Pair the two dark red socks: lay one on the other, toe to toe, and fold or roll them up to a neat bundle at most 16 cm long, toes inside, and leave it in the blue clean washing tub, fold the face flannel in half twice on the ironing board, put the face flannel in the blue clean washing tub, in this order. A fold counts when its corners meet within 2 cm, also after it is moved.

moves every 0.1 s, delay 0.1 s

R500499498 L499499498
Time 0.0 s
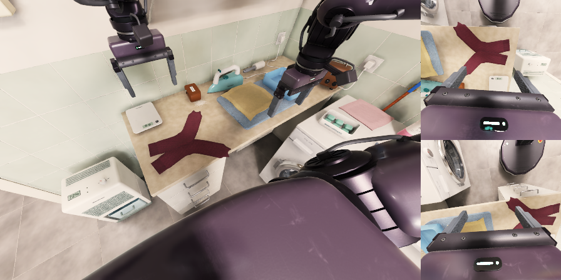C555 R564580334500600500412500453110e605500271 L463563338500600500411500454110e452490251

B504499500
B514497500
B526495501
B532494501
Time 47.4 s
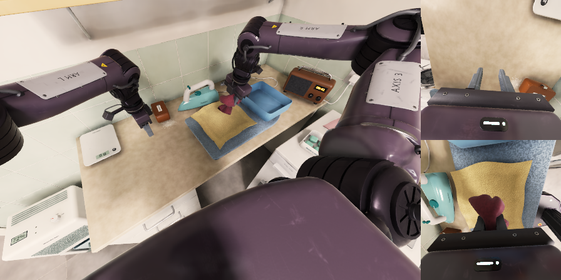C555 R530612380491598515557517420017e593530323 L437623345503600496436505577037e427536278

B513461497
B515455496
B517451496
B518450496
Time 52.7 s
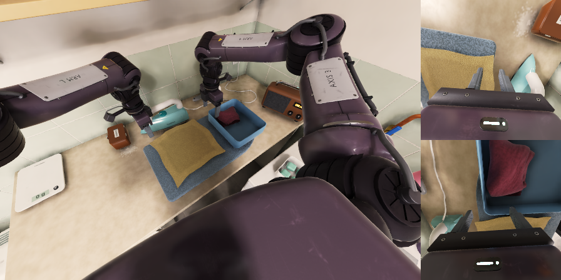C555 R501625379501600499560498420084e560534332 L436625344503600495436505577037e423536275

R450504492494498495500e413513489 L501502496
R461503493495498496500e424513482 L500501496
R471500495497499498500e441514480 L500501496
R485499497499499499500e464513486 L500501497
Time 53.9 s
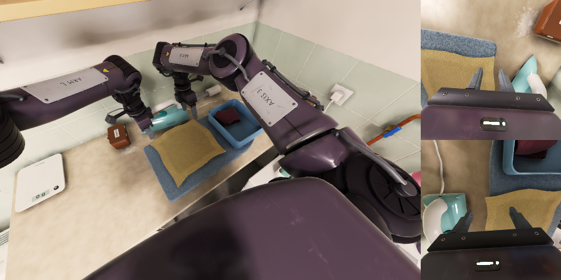C555 R479627377509599489563486424084e518541326 L437627344503600495436505577037e423537275

hold
R502500496
hold
R502500497500500500460 L500500498
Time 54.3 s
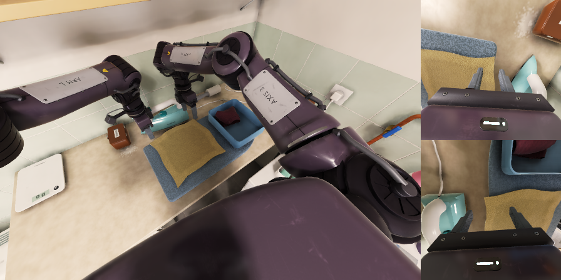C555 R479627377509599489563486424084e520540327 L437626343503600495436505577037e422537275

R502504497501500500460 L500505498501501499500
R502510496501501500460 L501511498
R502514497 L501514497
R502515497500500500500 L501515498
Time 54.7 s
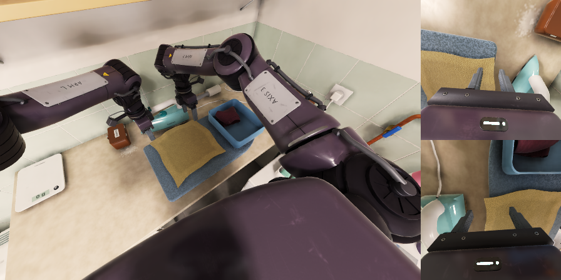C555 R479631377509599489562486423075e520541327 L437630343504600496437505578037e421538275

R501516497500500500468 L501516498
R501515497 L501515498
R502514497 L500514498
R502513497 L500513498
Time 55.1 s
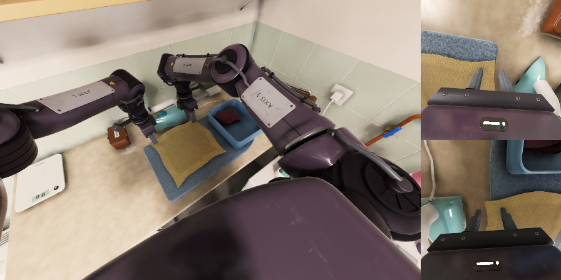C555 R479638377509599489562486423041e519546327 L437637343504600496437505578037e422542275

R501510497 L500511498
R501507497 L500507498
R502503497 L500503498
hold
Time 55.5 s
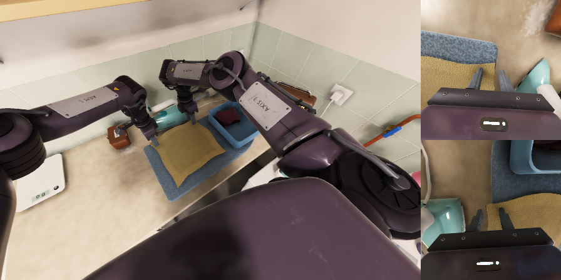C555 R479642377509599489562486423036e518549327 L437641344504600496437505578037e422546276

hold
R504502494500500500464 L502501495500500500463
R507501491 L505500492
R509500489 L507500490
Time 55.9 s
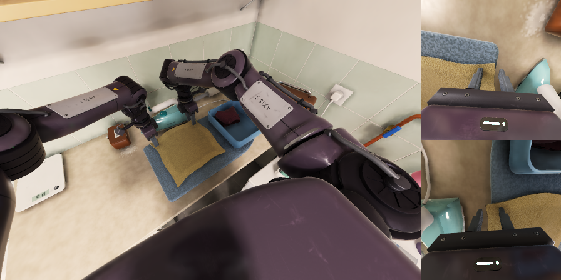C555 R480642376509599489563486423036e521548328 L438641343504600496437505578036e422545276

R508499489 L507500490
R506499492 L505500492
hold
hold
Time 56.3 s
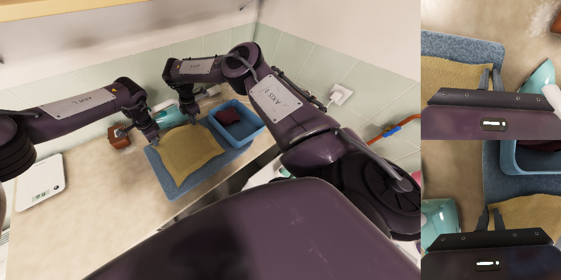C555 R481641374508599490562487423009e525546330 L439640341504600497437505578006e419545275

hold
hold
hold
hold
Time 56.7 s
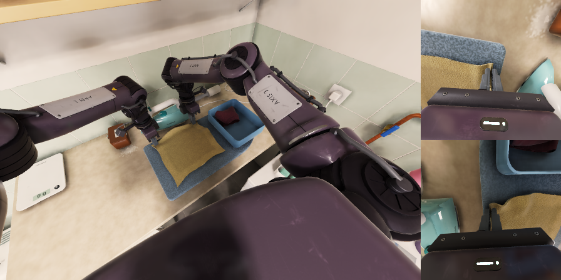C555 R481640374509599489562485423003e524546331 L439640342504600497437505577004e420545277

hold
hold
L500506499
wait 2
R504495496504500502500 L504494494502500501500
R509482490506500505500 L508481489503500502500
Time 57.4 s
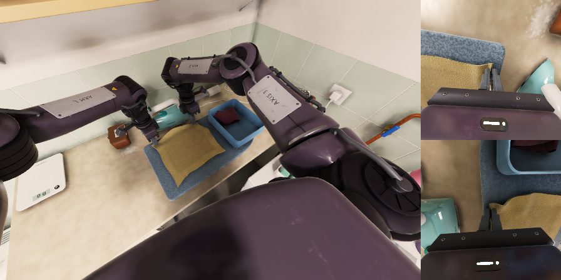C555 R482639374509599489562486423003e528544332 L439639341504600497437505577004e418543275

R514472485508500507500 L513471483504500503500e486477489
R518464479509500508500 L520464477505500504500
R521462473509499508500 L523463472505500505500e492473488
R522467471507499506500 L523468470505500505500e498471489
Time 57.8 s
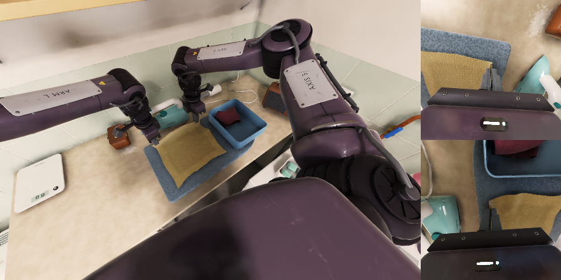C555 R488629367500600500563500422002e550535332 L445628333499600502437498578003e413535268

R523475470506499505500 L524475469505500505500e501474491
R524484470506500505500 L525484469506500505500e506475493
R525496470506500505500 L525496469507499505500e510482498
R526507469507499505500 L526507468507500506500
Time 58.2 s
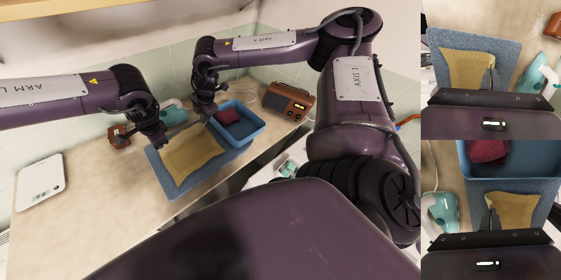C555 R499617354490599513562516423002e578532327 L457617320490599513437484576003e413521265

R524516471507499505500 L525517470506500505500
R521522474506500505500e533515486 L522523473506500505500
R517523478505500505500 L518524477505500505500
R515521480505500504500 L516522480505500504500
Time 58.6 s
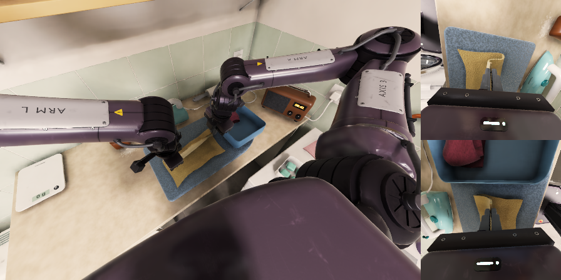C555 R509625342482596522561528426002e593539321 L468625307482596522439471574003e421524271

R514520482504500503500 L514520482504500503500
R512518485504500503500 L512518483504500503500
R510514487503500503500e517517487 L510515487503500503500e521509511
R508511490502500502500 L508512490502500502500e517506508
